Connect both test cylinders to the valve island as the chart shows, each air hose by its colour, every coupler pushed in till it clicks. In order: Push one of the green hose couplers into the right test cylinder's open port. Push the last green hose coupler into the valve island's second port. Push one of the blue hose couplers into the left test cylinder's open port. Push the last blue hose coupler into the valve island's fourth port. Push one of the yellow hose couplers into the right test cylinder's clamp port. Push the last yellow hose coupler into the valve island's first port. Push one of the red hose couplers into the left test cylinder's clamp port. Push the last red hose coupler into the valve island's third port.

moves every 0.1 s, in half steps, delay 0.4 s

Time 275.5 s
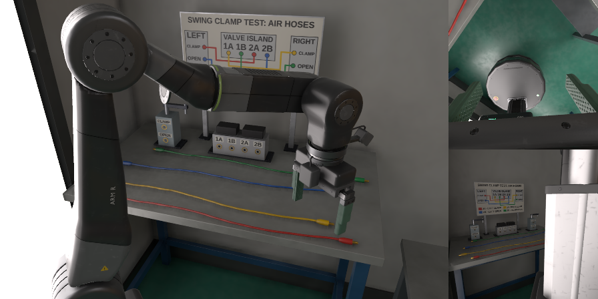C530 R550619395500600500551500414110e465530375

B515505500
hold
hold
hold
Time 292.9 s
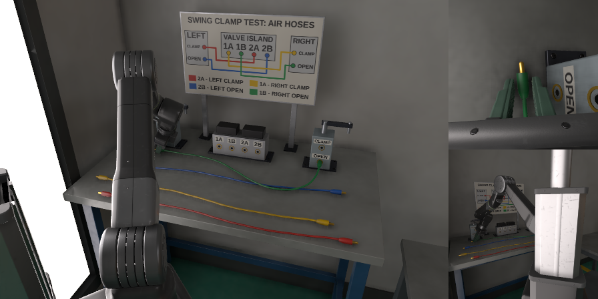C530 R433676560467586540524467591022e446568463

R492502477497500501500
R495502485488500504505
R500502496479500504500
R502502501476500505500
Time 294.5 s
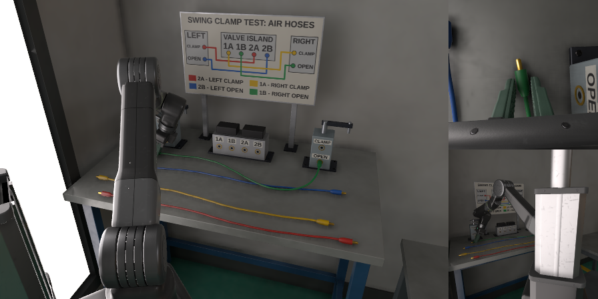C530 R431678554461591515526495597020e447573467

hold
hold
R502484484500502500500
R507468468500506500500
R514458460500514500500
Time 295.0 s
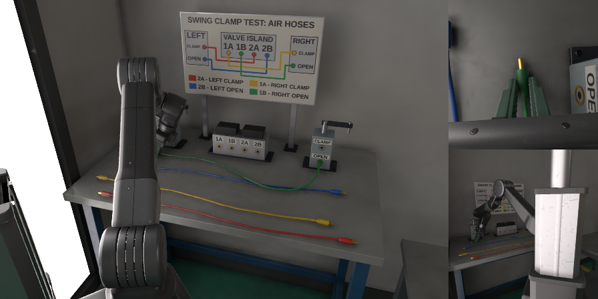C530 R431677554461591515526495597015e447573467

R518460460500524500500
R527460459500532500500
R537460457497536501500
R545460458497536501500
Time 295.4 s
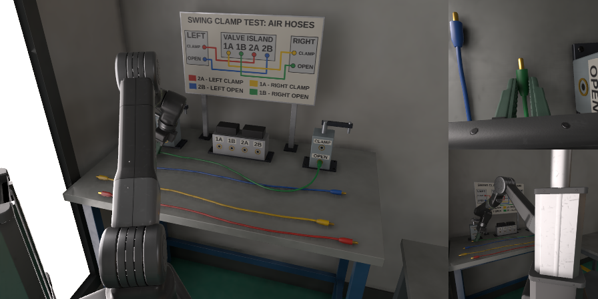C530 R433672549461591517531495595015e448566462

R548464461498538499500
R552468463498538499500
R556472464499538502500
R559476466499538502500
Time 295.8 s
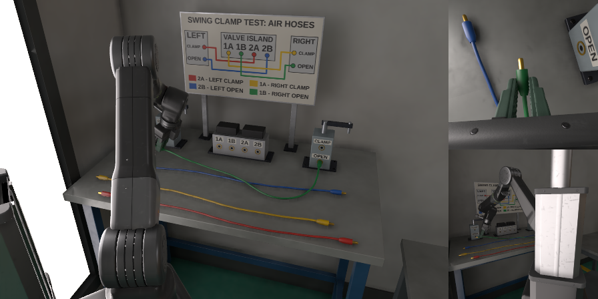C530 R440664541466590526554496584015e450554451

R561482467498538499500
R563488467498538499500
R564492470500538500500
R565498473500538500500
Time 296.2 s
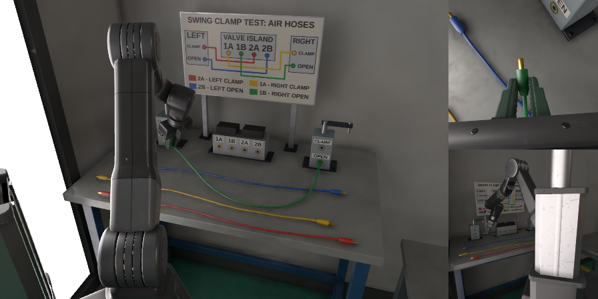C530 R453658533474590534576497565015e454546441

R567504473500538500500
R567508478500538500500
R568510480499538502500
R569514485499538502500
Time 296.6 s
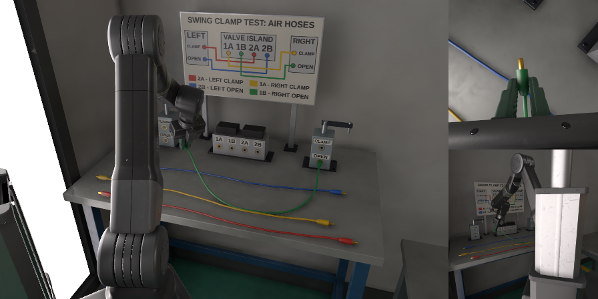C530 R467656527485591540592498540015e457543435

R568518491500538500500
R564524502500538500500
R559526515500538500500
R551528527500536500500
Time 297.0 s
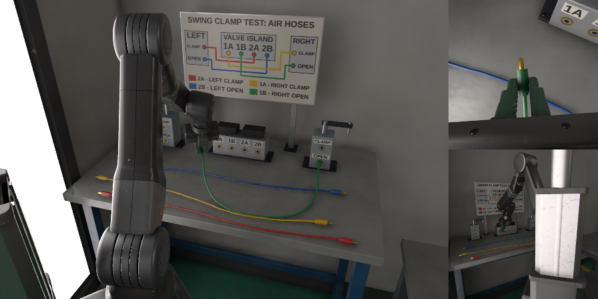C530 R481659523496591542599499512015e461542434

R543526533500532500500
R534520540502526501500
R528514542503518499500
R520508536501508498500
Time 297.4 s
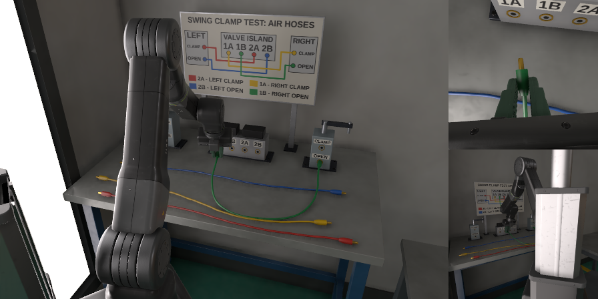C530 R494665526507591541599500484015e464547441

R510504528
R505498515
hold
hold
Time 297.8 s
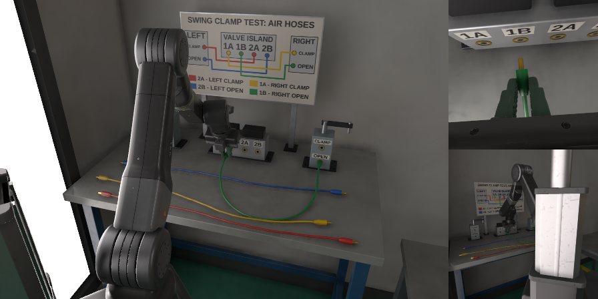C530 R501669535513591540595500470015e466553449

hold
R501500503
R501500507
R503500510
R504498510
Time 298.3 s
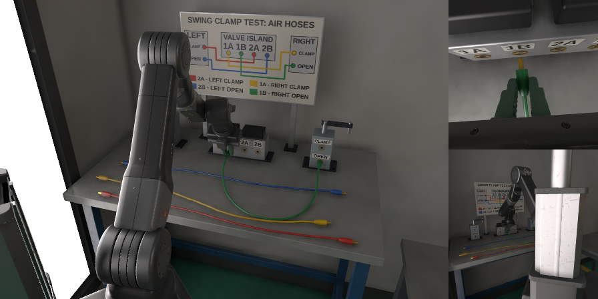C530 R501669537513591540595500470015e467554450

R506498511
R505498513
R504498517
R506498517
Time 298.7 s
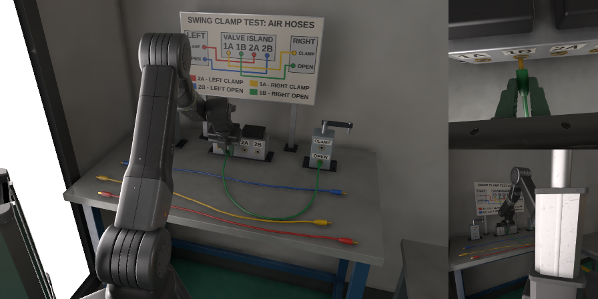C530 R502669540513591540595500470015e467556452

R506498517
R506498517
R505498513
hold
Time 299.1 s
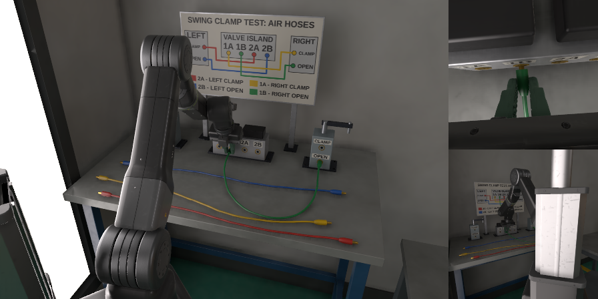C530 R503669542513591539595500470015e468557453

hold
R503498503
R502498501504500500516
R501498498
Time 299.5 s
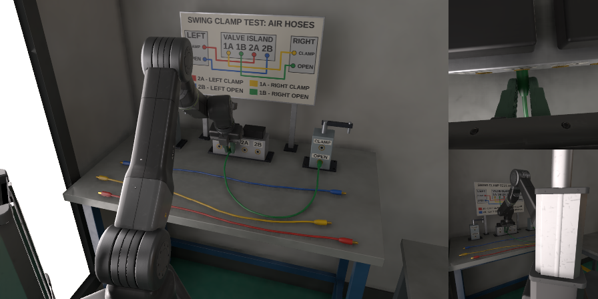C530 R503669543513591539595500470015e468558454

hold
hold
hold
hold
